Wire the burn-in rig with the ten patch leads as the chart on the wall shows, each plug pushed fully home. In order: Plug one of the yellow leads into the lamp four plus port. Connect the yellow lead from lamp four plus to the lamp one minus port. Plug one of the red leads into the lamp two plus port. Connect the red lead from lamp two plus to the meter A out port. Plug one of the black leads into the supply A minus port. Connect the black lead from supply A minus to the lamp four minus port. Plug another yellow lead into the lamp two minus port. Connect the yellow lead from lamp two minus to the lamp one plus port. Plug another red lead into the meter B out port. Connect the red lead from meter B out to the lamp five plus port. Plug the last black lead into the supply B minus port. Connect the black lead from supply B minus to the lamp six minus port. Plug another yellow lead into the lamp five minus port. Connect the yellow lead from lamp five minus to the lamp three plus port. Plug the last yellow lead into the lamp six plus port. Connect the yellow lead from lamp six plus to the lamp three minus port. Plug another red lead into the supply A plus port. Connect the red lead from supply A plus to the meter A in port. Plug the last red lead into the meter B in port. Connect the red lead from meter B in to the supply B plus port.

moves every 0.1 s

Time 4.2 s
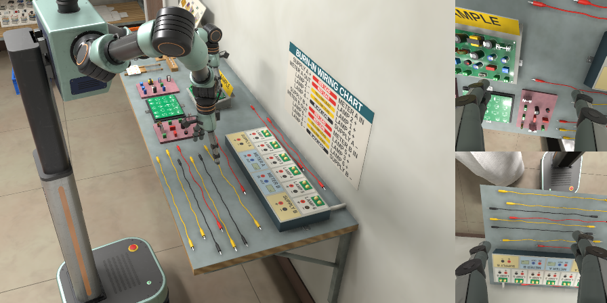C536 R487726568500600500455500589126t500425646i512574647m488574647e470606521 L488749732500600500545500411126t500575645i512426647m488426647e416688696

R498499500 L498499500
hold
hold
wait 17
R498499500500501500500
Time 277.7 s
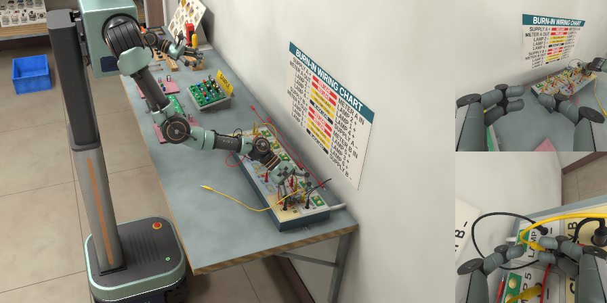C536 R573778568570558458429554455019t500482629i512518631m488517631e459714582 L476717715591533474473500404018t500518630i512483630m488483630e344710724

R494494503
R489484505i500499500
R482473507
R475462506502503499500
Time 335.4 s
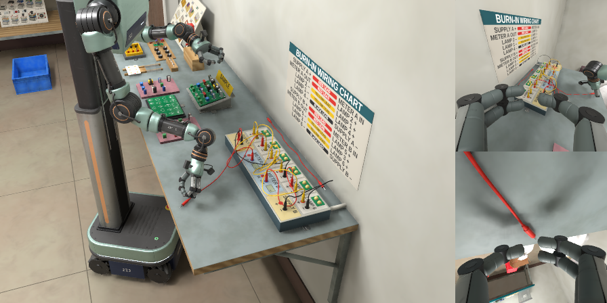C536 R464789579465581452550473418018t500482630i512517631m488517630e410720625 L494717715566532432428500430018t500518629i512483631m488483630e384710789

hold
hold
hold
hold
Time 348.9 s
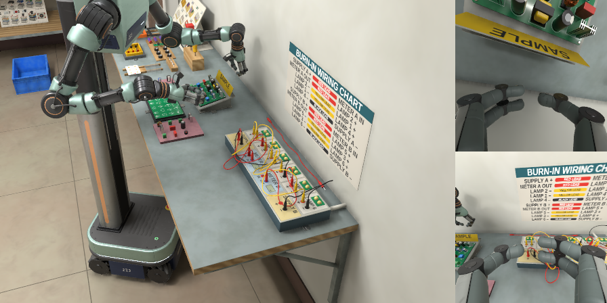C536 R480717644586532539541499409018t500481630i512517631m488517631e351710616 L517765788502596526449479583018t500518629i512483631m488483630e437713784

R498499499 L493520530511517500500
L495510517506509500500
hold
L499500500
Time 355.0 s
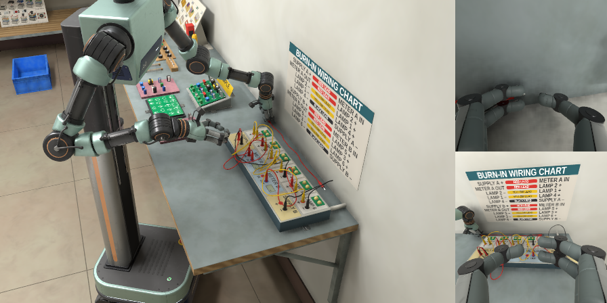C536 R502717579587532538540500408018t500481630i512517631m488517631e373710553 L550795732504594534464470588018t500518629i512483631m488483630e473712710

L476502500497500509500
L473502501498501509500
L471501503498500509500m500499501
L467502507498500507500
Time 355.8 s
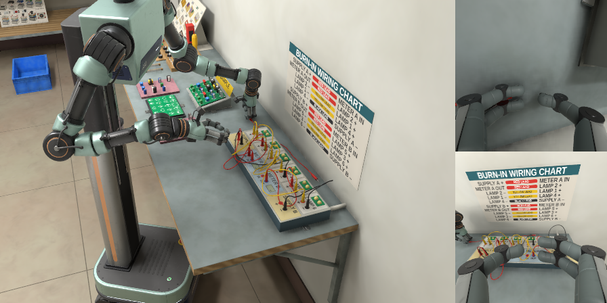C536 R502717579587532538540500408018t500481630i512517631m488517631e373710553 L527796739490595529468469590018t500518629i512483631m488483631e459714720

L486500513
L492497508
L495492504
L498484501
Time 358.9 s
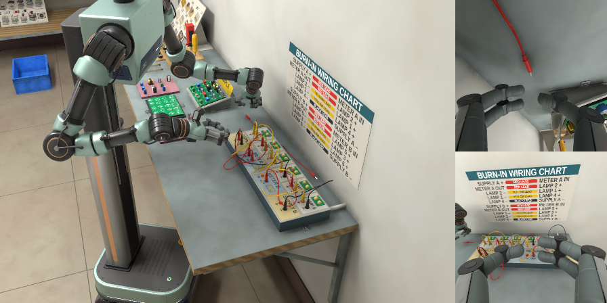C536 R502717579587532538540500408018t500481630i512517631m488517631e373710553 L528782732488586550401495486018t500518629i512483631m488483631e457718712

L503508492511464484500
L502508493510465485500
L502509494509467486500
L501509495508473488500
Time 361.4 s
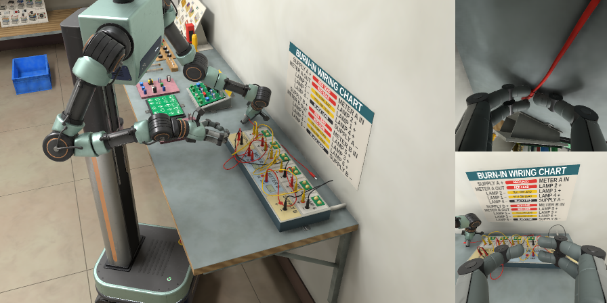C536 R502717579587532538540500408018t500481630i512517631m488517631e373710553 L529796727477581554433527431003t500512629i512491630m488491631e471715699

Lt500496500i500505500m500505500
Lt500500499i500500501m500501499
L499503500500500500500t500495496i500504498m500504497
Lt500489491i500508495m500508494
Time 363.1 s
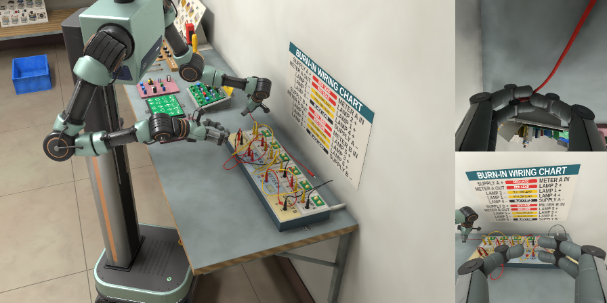C536 R502717579587532538540500408018t500481630i512517631m488517631e373710553 L529786727477581554433528431000t500507629i512494630m488499629e466716702

L499469501507508502500
L498455505512513504500
L498447508516517506500t500492495i500509496m500504498
L498444510518520508500t500490494i500510495m500505497
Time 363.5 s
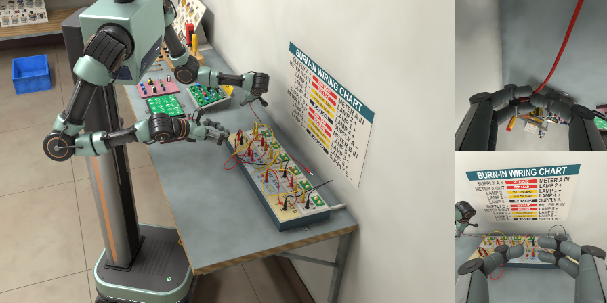C536 R502717579587532538540500408018t500481630i512517631m488517631e373710553 L529769730484571569422533447000t500507629i512494631m488500629e460719700

L499444511520521510500t500489492i500511494m500506496
L501447510520521511500t500487491i500513493m500507495
L502448508520522511500t500486489i500514491m500508494
L503449506520522511500t500485489i500515491m500509494
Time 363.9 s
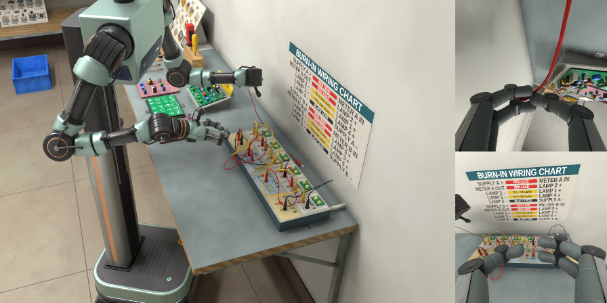C536 R502717579587532538540500408018t500481630i512517631m488517631e373710553 L530749733498552586408532478000t500507629i512494631m488501628e452721698

L504449502519522512500
L506449499518522513500
L508447495518522514500
L510446491517522515500
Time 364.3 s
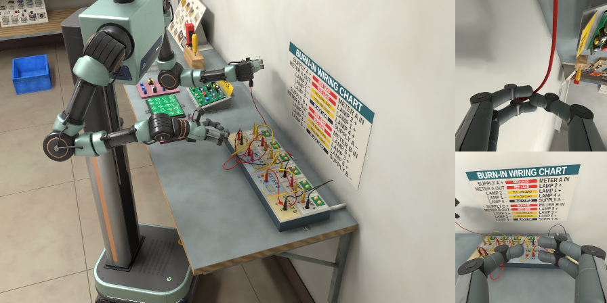C536 R502717579587532538540500408018t500481630i512517631m488517631e373710553 L534725734522528593403513519000t500506629i512494630m488502628e444723695

L511443488515523515500
L512442484513523515500
L512443481511522514500
L511450482509519512500
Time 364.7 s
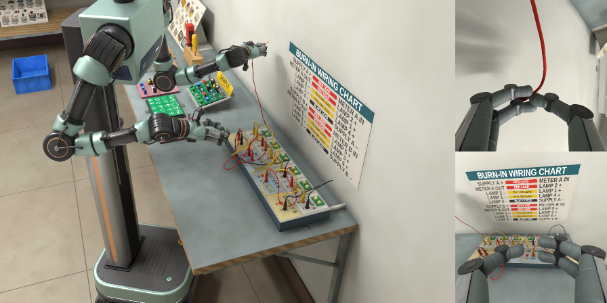C536 R502717579587532538540500408018t500481630i512517631m488517631e373710553 L539704728544519588412490547000t500506629i512494630m488502628e441723691

L510459484507515510500t500487490i500514492m500507495
L508469488505511507500t500488491i500513493m500506496
L505478491503508504500t500491494i500510495m500503498
L503483493502506503500t500493496i500508497m500502499
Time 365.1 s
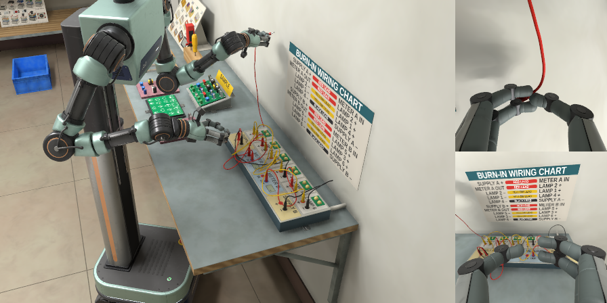C536 R502717579587532538540500408018t500481630i512517631m488517631e373710553 L543688721560518578426474562000t500506629i512494631m488501628e444723687

L503483493502505503500i500508496
L503483494502505503500t500493495
L503483494501506503500
L503484494501505503500
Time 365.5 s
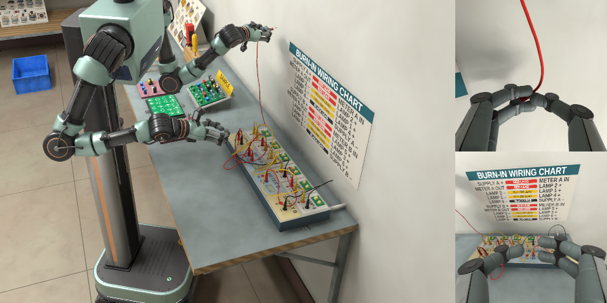C536 R502717579587532538540500408018t500481630i512517631m488517631e373710553 L545681718565519574433469567000t500507630i512494631m488501629e448722684

L503483493501505503500
L503483493501505503500
L502482493501506503500
L504476490501507504500
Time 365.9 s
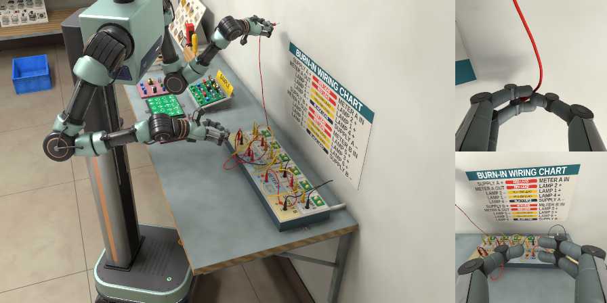C536 R502717579587532538540500408018t500481630i512517631m488517631e373710553 L547674714569521569439465572000t500507630i512494631m488501629e454721681

L505470488502509505500
L508457484502512506500
L509448481502514508500
L509441481502515508500
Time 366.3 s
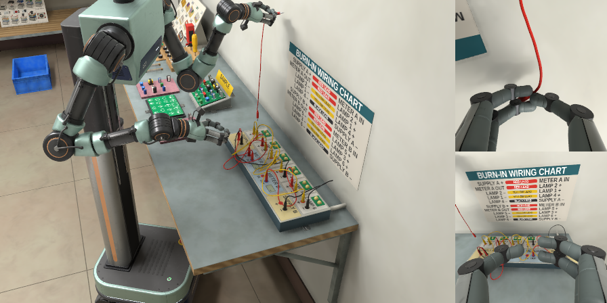C536 R502717579587532538540500408018t500481630i512517631m488517631e373710553 L551658707577526558455458579000t500507630i512494631m488501629e471714675

L507441484502514507500
L504446491502512505500
L501454496501510504500
L499472499
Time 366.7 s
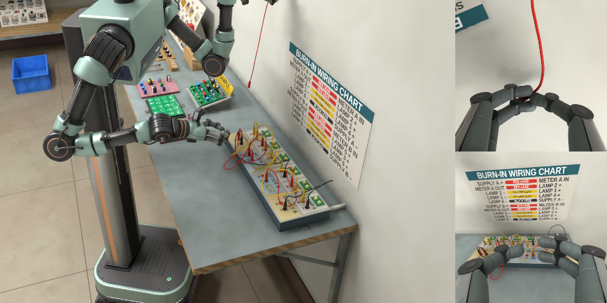C536 R502717579587532538540500408018t500481630i512517631m488517631e373710553 L554636702584532544473453584000t500507630i512494631m488501629e494696677

hold
hold
hold
hold
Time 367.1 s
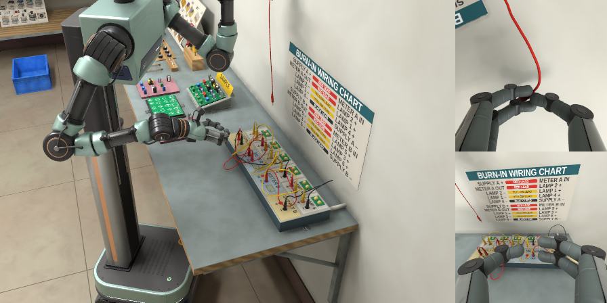C536 R502717579587532538540500408018t500481630i512517631m488517631e373710553 L553634702584532543475453584000t500507630i512494631m488501629e497693677

hold
L498500502
hold
hold
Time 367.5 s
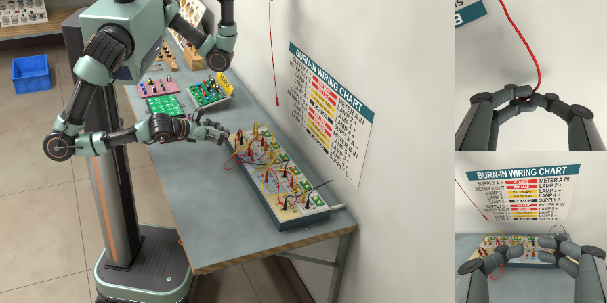C536 R502717579587532538540500408018t500481630i512517631m488517631e373710553 L553634702584532543475453584000t500507630i512494631m488501629e497694678

hold
L499499501
hold
B496496496
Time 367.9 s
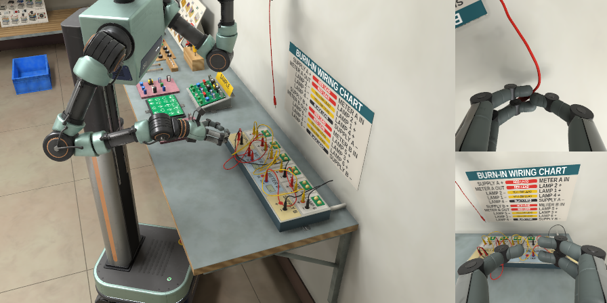C536 R502717579587532538540500408018t500481630i512517631m488517631e373710553 L553634702584532543475453584000t500507630i512494631m488501629e497694678

B488488490
B477478482
B468470475
B460463469
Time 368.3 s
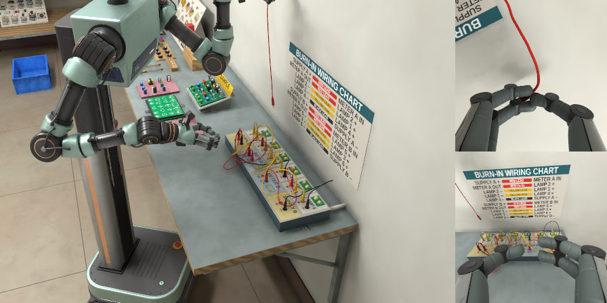C536 R491717570588533534536500407018t500481630i512517631m488517631e359709548 L549635691586533539479453586000t500507630i512494631m488501629e489693668

B455459465
B452456463
B451456461
B453458463
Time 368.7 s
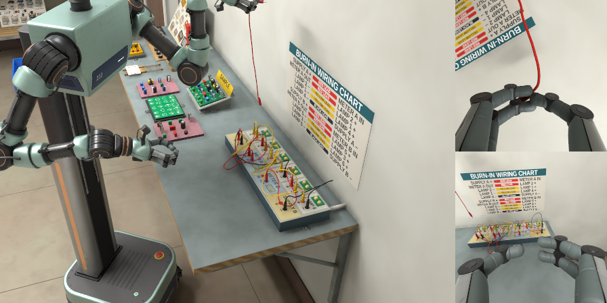C536 R459717547591532524526500403018t500481630i512517631m488517631e328710541 L528634661590532530488453587000t500507630i512494631m488501629e469694646

B458462466
B465468472
B473475478
B482483485
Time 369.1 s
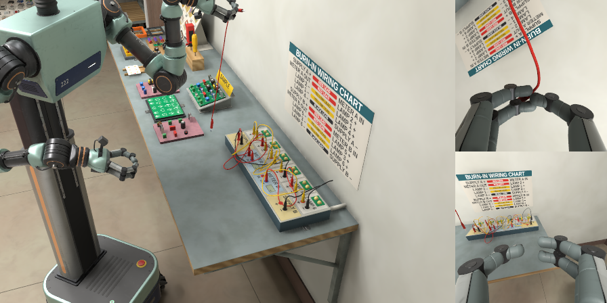C536 R433717532593532517517500402018t500481630i512517631m488517631e302710538 L511633639592532522495453588000t500507630i512494631m488501629e452694630

B493492493
hold
hold
hold
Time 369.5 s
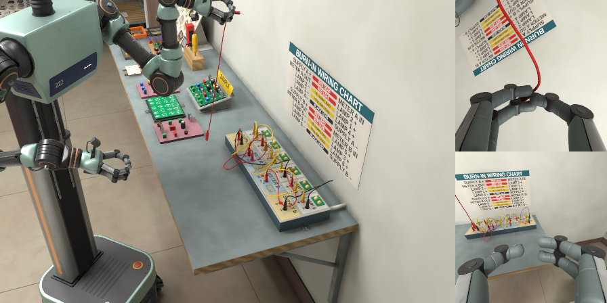C536 R431717531593532515516500401018t500481630i512517631m488517631e299710537 L511634637592532521496453588000t500507630i512494631m488501629e450694629

hold
hold
hold
hold
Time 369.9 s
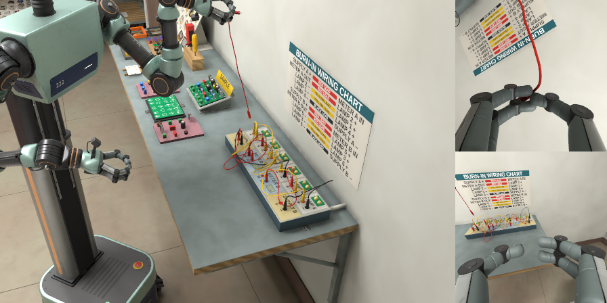C536 R430717530593532515516500401018t500481630i512517631m488517631e299710537 L510633637592532521496453588000t500507630i512494631m488501629e450694628

hold
hold
hold
hold
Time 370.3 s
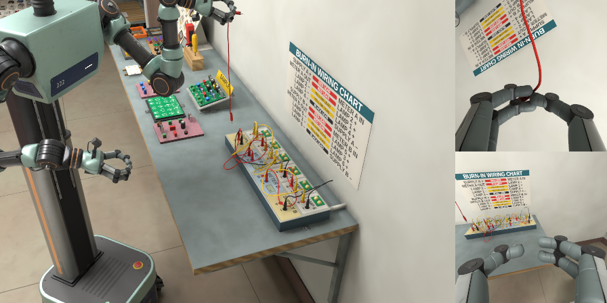C536 R431717531593532515516500401018t500481630i512517631m488517631e299710537 L511634637592532521496453588000t500507630i512494631m488501629e450694628

hold
hold
hold
hold
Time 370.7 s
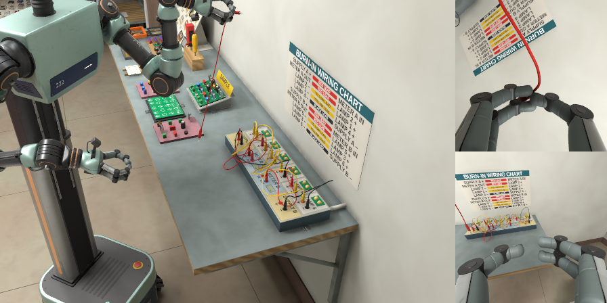C536 R430717531593532515516500401018t500481630i512517631m488517631e299710537 L510634637592532521496453588000t500507630i512494631m488501629e450694628

hold
hold
L499499500499500500500
L501499498497500501500
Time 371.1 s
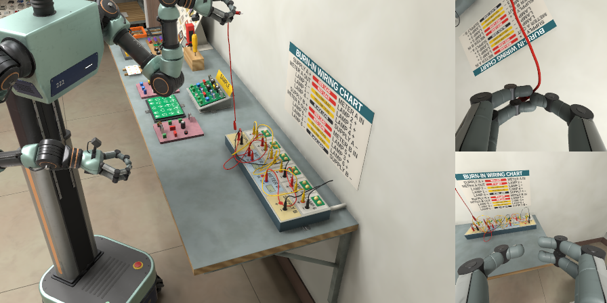C536 R431717531593532515516500401018t500481630i512517631m488517631e299710537 L511634637592532521496453588000t500507630i512494631m488501629e450694628

L505499496496500502500
L511500491495500502500
L516501485493501502500
L522502476491501503500
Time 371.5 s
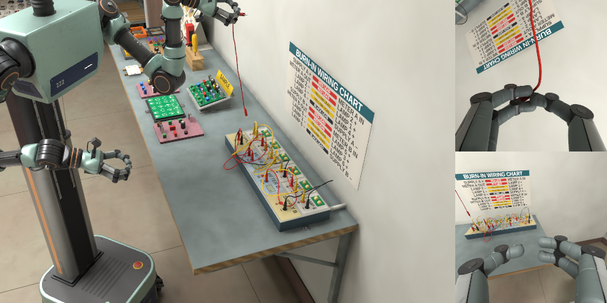C536 R430717531593532515516500401018t500481630i512517631m488517631e299710537 L515634633591537518498460592000t500507630i512494631m488501629e451691627

L526502470490501504500
L530503460487501506500
L532503451484502507500t500491494i500510495m500504497
L531502443480503510500t500489492i500511493m500505496
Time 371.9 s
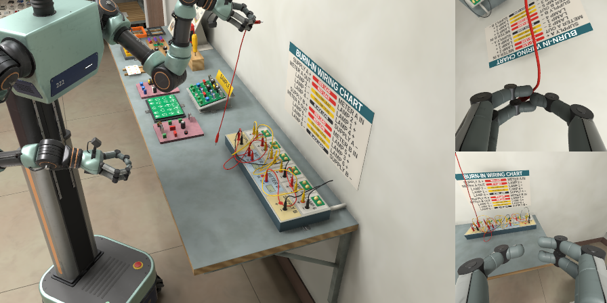C536 R431717531593532515516500401018t500481630i512517631m488517631e299710537 L528636616588547509502477597000t500507630i512494631m488501629e453684620

L528501435476503513500t500488491i500513493m500507495
L519499431471503517500t500487490i500514492m500508495
L509498428466504521500t500485489i500515491m500509494
L496496431463504524500t500484488
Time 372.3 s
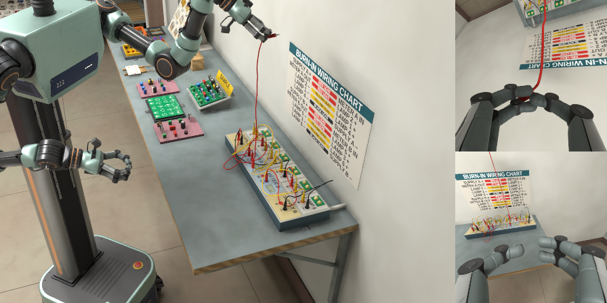C536 R431717530593532515516500401018t500481630i512517631m488517631e299710537 L536637591577563489506510599000t500507630i512494631m488501629e458668614

L486495435461504527500i500516491
L477494442461504527500
L472494451463503526500
L470494458465503525500
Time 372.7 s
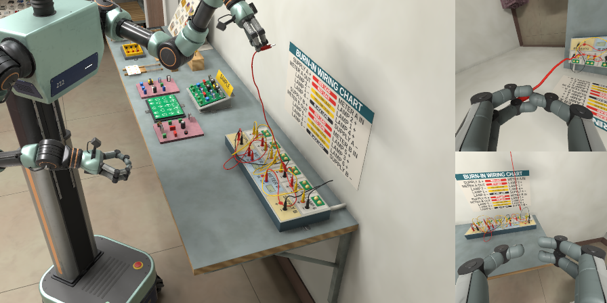C536 R430717530593532515516500401018t500481630i512517631m488517631e298710537 L529636563549571449496560580000t500506630i512494631m488502629e461660615

L471495466468502523500
L472495473471502521500
L476496480475502518500
L481497486479501515500
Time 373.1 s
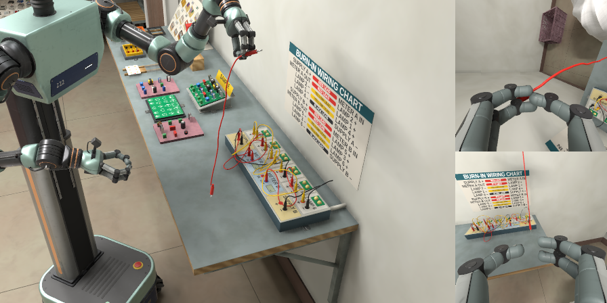C536 R430717530593532515516500401018t500481630i512517631m488517631e298710537 L516634547526552419471584545000t500506630i512494631m488502629e460667616

L486498491483501512500
L492499496487501509500t500486489i500515491
L496499500491500506500t500489492i500512493m500505496
L498500501495500504500t500492494i500509495m500502498
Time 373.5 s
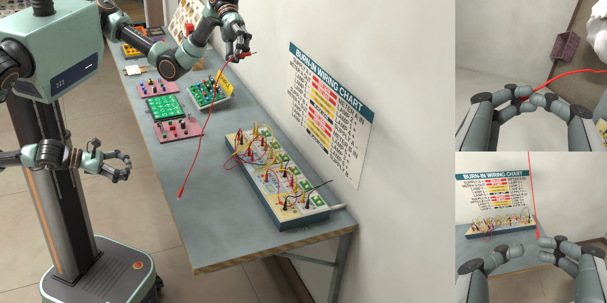C536 R430717531593532515516500401018t500481630i512517631m488517631e298710537 L512633544519539410459586529000t500506630i512494631m488502629e458673619

L498501501
L499512500499500500500
L499526500
L499542501
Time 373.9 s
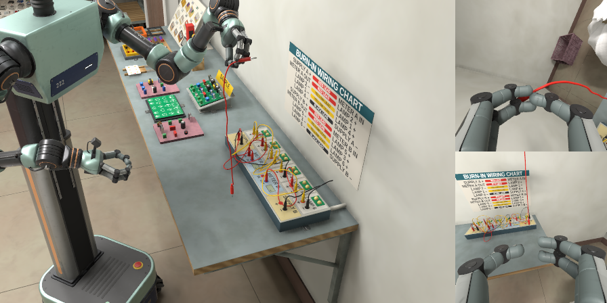C536 R430717530593532515516500401018t500481630i512517631m488517631e299710537 L512639544518537409458586527000t500506630i512494631m488501629e457678620

L499552502
L499558501
L499559502500500501500
L502558506501497508500
